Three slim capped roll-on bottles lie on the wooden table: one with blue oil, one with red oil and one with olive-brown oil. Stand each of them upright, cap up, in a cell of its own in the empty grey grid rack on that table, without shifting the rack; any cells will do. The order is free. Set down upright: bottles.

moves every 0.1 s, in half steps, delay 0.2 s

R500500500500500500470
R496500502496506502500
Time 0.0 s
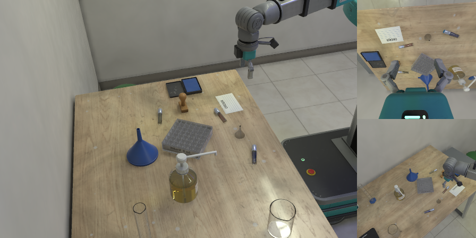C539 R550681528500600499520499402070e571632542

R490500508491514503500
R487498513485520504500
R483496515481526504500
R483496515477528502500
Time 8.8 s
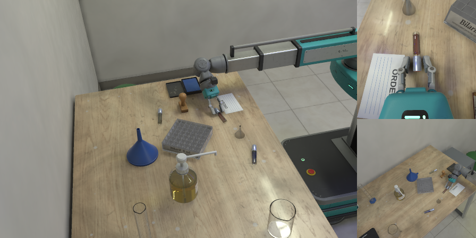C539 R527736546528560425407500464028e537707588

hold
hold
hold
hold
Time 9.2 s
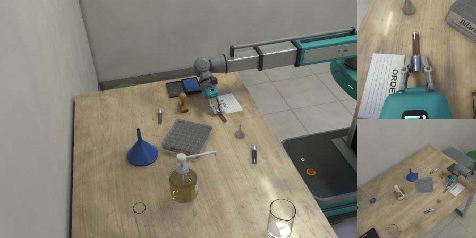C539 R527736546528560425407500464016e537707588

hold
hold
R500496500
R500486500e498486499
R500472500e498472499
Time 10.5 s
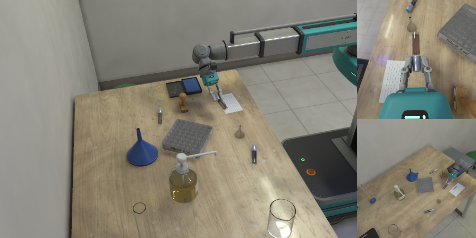C539 R527719546529559424407500464016e537691588

R500450500e500458500
R502448501e500456500
R502450501e500458500
R500456500e499458497
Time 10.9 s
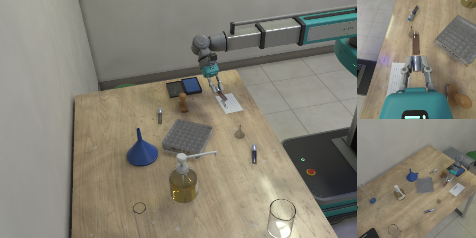C539 R527709546529559424407500464016e537681588

R500468500e501462496
R500484500e499482497
hold
hold
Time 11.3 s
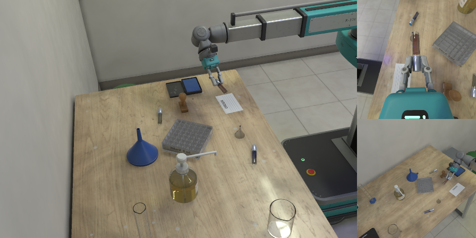C539 R527701547528560425407500464016e537672588

R494500494496498509500
R490500486493496522500
R486500481492494530500
R483500482491494535500
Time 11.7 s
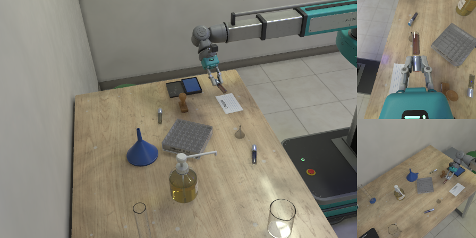C539 R527701546527560425407497464016e537672588

R482500481491494535500
R482498481493492536500
R482500481494492537500
R482500481497494537500
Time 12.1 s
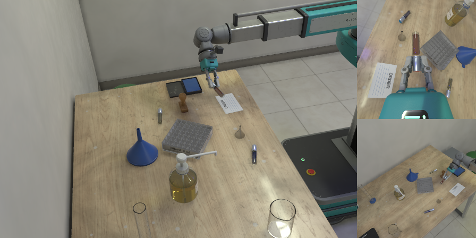C539 R523701541514560422414469460016e539672585

R485500480497494537500
R485498480497494537500
R482500481500494536500
R482500481503492536500
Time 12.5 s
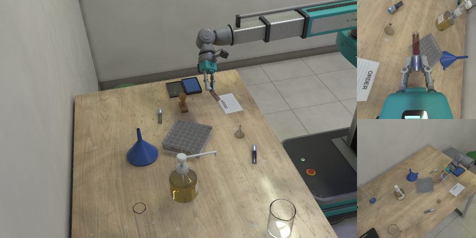C539 R519701537503561420426447457016e541672582

R482502481504492537500
R483502482507494536500
R483502482510494536500
R482502481510492536500
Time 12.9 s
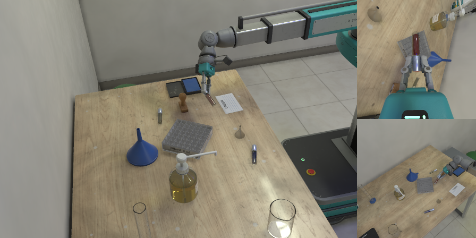C539 R515701532489561421449429452016e543672578

R483504479511492534500
R483506479514492533500
R483506482517492533500
R483504482518492531500
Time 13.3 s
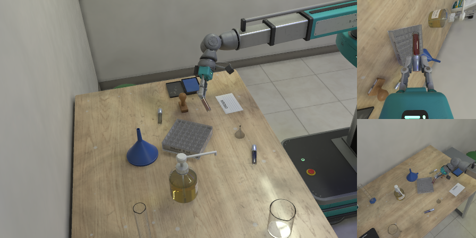C539 R511702528477563426472422443016e545672572

R482504481519492529500
R482506481520490531500
R482506481522490529500
R482506481524490526500
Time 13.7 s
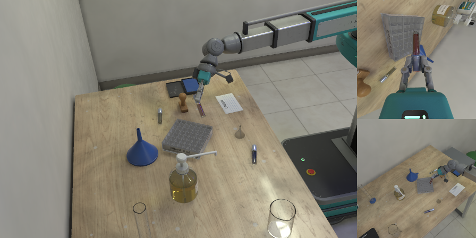C539 R508704524467565432492426433016e546672566

R482508481527490525500
R482508481527490525500
R483510482526488522500
R483510482527488521500
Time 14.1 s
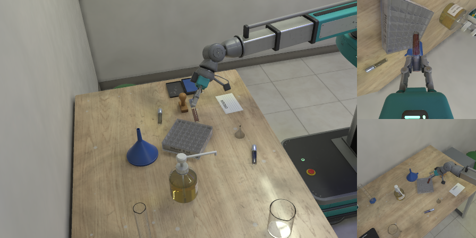C539 R503705519457569442514442420016e546671558

R483510479530488520500
R483508479532486517500
R482508481532486514500
R482510481530486513500
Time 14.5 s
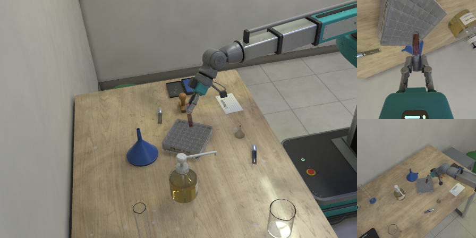C539 R500707515451573452528461412016e545672549

R482510481531484511500
R482508481531484511500
R487506484524488507500
R491506489517492504500
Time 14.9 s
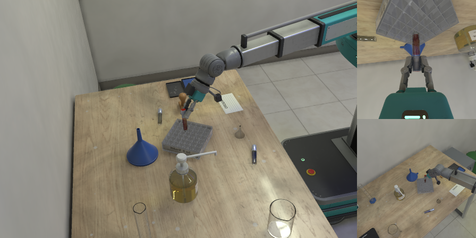C539 R495710510448578465543489410016e542672540

R496502495508496503500
hold
hold
hold
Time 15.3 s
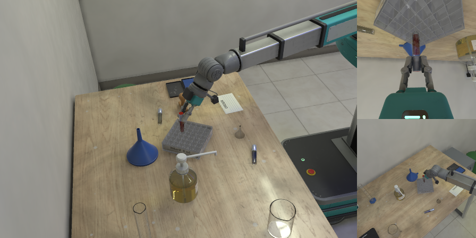C539 R493711508447580471548500412016e540672534

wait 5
R499498502500498500500
R498498503498498499500
R498498503
hold
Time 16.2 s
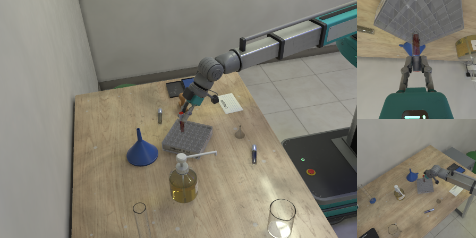C539 R493711508447580471549500413016e540672534

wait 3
R500500500
R500502500
R500504500
R500504500
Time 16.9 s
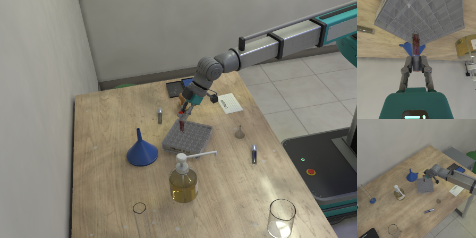C539 R493710509448580470549499413016e540671535

R500504500
R500506500
R500506500
R502506501
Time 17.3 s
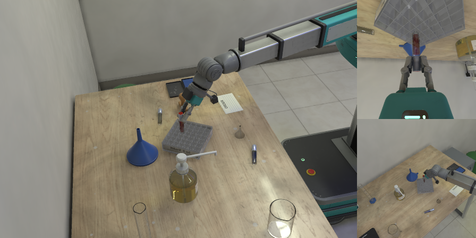C539 R493711509448580470549499413016e540672535

R502508501
R500508500
R500508500
R500508500
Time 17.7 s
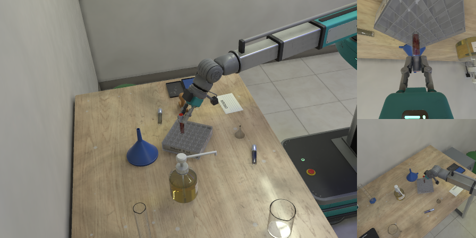C539 R493713509448580470549499413016e540674535

R500510500
R500510500
R500510500
R500508500
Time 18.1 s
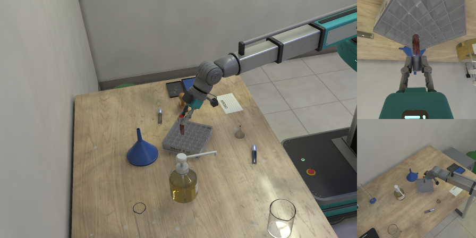C539 R493715509448580470549499413016e540676535

R500510500e502510501
R502510501e502512501
R500510500e502512501
R500508500e500510500
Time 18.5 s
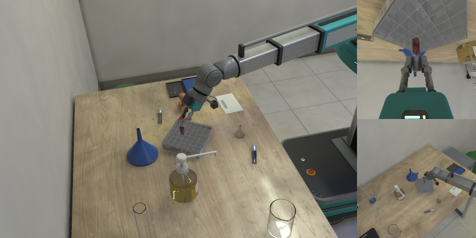C539 R493717509448580470549499413016e540678535

R500508500e502510501
R500508500e502510501
R500508500e502510501
R500508500e502510501
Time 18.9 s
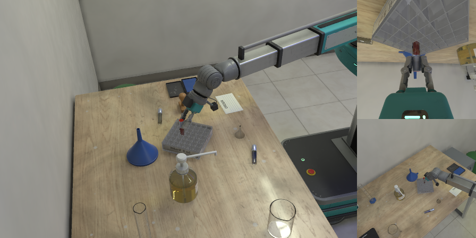C539 R493719509448580470549499413016e540681535

R502508501e502508501
R502506501e502508501
R500506500e502506501
R500504500e500506500
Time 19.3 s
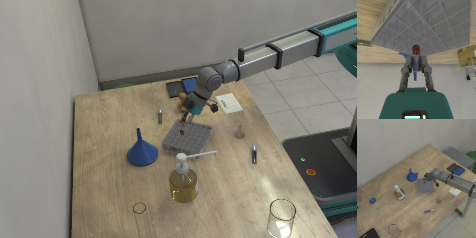C539 R493721509448580470549499413016e540682535

R500500500e500498500
hold
hold
hold
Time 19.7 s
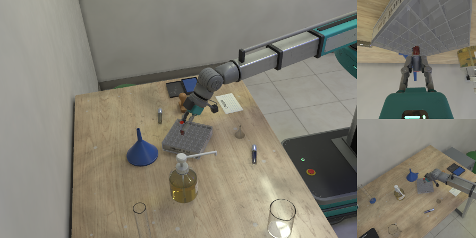C539 R493722509447579470549499413016e540683535

hold
R500500500500500500512
hold
hold
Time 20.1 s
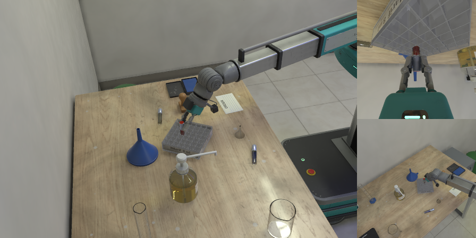C539 R493722509448580470549499413016e540683535

hold
hold
hold
R507488504493500510500
R516474508489500519500
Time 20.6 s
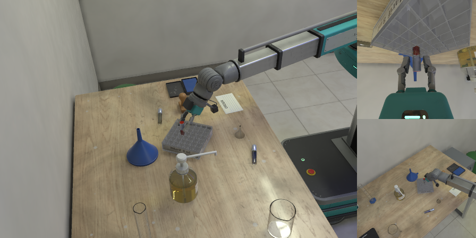C539 R493722509448580470549499413028e540683535

R525464510482502524500
R527462506476506522500
R528468502471510512500
R528478495468512500504
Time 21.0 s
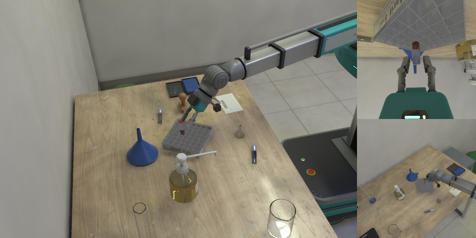C539 R495718510440573466549499413028e547683539

R527488492471514490500
R527496492471514483508
R527498492471512483500
R527498492471512483505
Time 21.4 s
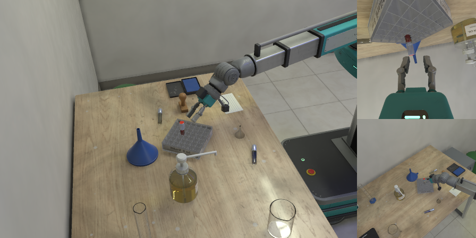C539 R502712510434560456540478411031e556683543

R530498491473514479500
R530498491471514478500
R527498492471512478500
R527498492474512478500
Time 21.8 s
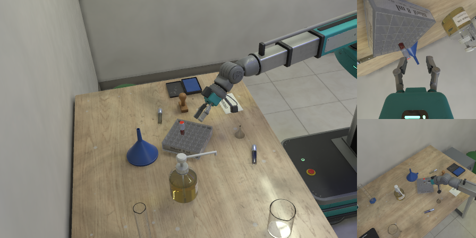C539 R508712508438560449526454415040e560683545

R527496492474512478500
R527496492474512478500
R527498492475512476500
R527498492475512476500
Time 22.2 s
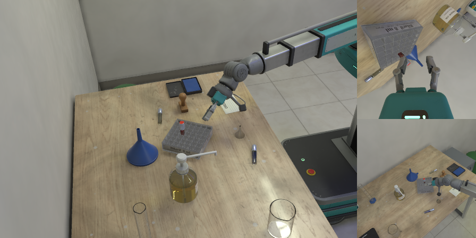C539 R514711506442559443510437423040e564683546

R527498492475512476500
R527498492476512474500
R527496492476512474500
R527496492477512473500
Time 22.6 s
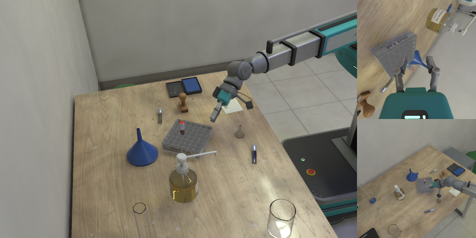C539 R521711504448557437488422439040e567683547

R527496492480512472500
R527496492480512472500
R527496492477512473500
R527498492480510472500
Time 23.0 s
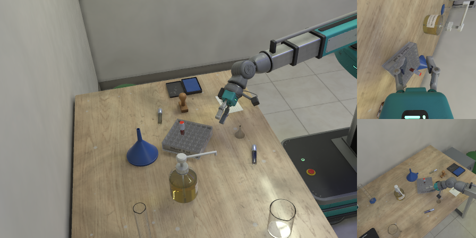C539 R527710502453556432466417455040e570683548

R527498492481510471500
R527496492481510471500
R527496492481510471500
R527496492481512471500
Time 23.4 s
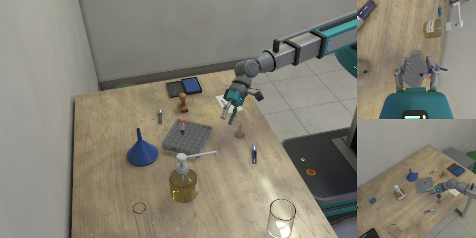C539 R532710501459555427448421469040e573683549

R527496492482512469500
R527498492484510470500
R526498493485510468500
R527496492485510468500
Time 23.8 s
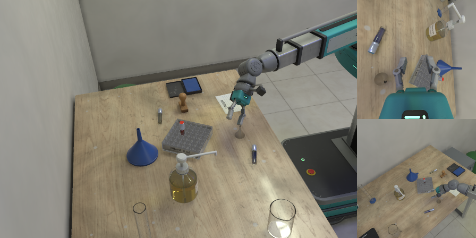C539 R539709499466553423426434487040e576683549

R527496492485508468500
R527496492486508467500
R527498492486510467500
R527496492489510466500
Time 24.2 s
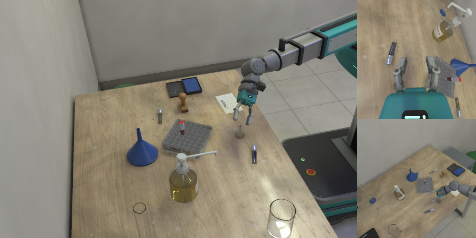C539 R545708497473552419412453499040e579683549

R526496493489510466500
R524496492489508466500
R522498493491508470500
R519498493494506477500
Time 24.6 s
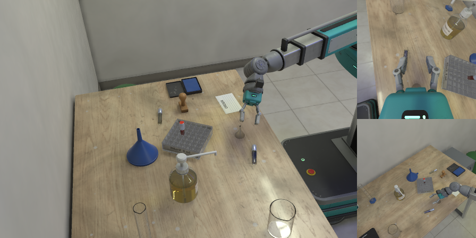C539 R551707495480551416403478510040e581683549

R514498497497504483500
R508498498498502489500
hold
hold
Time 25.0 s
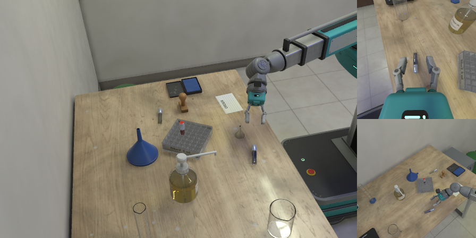C539 R555707494486550414401498515040e582683549

R500500500500500500500
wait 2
R500508500e500508500
R500522500e500524500
R500538500e500536500
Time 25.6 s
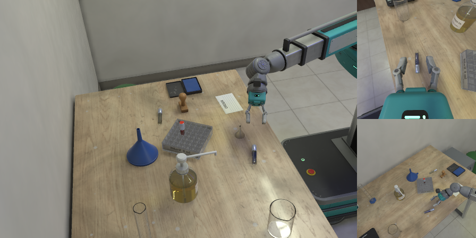C539 R555707494487550414401500515040e582683549

R500550500e499544497
R500558500e499544497
R500554500e499544497
R500550500e500542500
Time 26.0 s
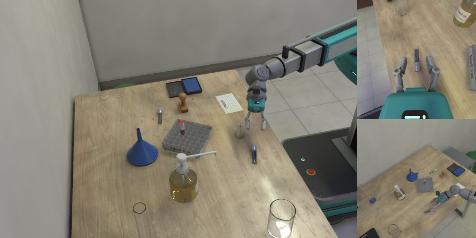C539 R555715494487550414401500515040e582690549

R500550500e500542500
R500550500e500542500
R500542500e502542501
R500528500e502536504
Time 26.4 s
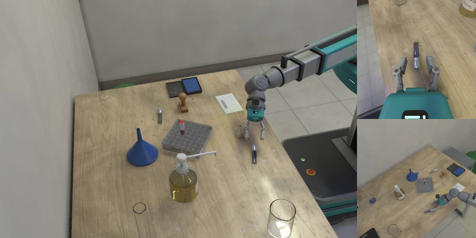C539 R555726494487551415401500515040e582700549

R500512500
hold
hold
hold
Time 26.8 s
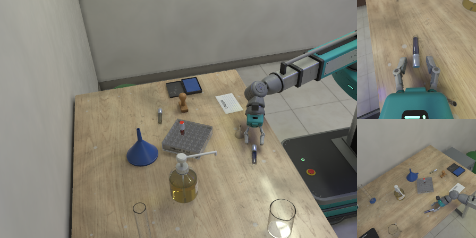C539 R555731494487549414401500515040e582707549

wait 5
R501506496504500498500
R501512491508500498500
R501518488511500498500
R499518487513500499488
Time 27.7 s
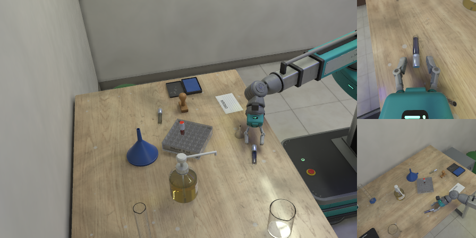C539 R555732494487551415401500515040e582707548

R499516487510500499500
R500512493508500498500
R499506497
hold
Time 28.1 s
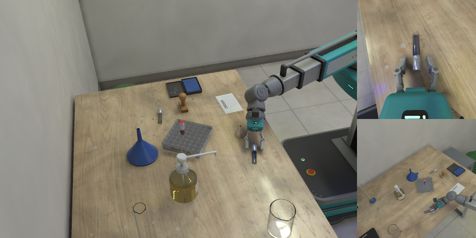C539 R555735491488558419401500515036e582707544

hold
R502498501500500500472
hold
hold
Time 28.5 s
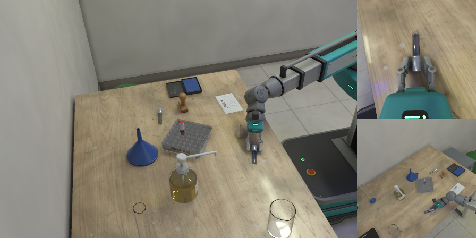C539 R555736490488559420401500515028e581707543

hold
hold
hold
hold
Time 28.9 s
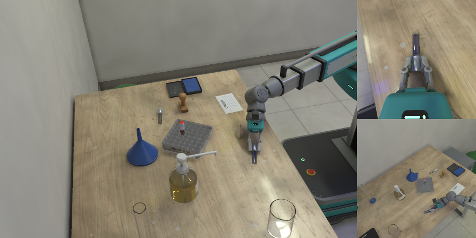C539 R555736490488559420401500515016e581707543

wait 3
R500496500
R500486500e499486497
R500474500e501474498
R500462500e500464500
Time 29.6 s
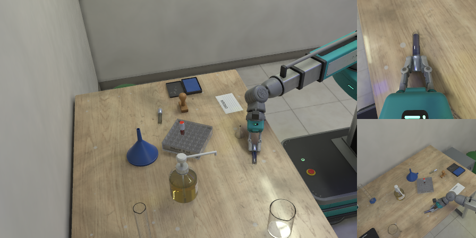C539 R555736490488559420401500515016e581707543

R500450500e501458503
R500442500e502456504
R500444500e501456503
R500448500e502456501
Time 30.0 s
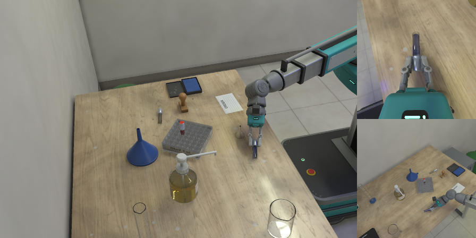C539 R555728490488559420401500515016e581700543

R500450500e500458500
R500450500e500458500
R500450500e500458500
R500448500e502456501
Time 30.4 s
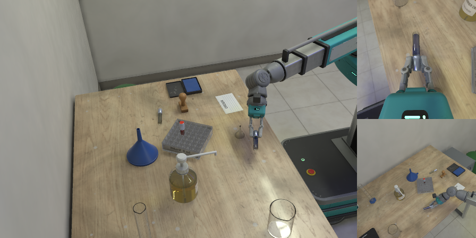C539 R555718490488558419401500515016e581690543

R500448500e502458501
R500450500e502458501
R500456500e501456498
R500464500e501460496
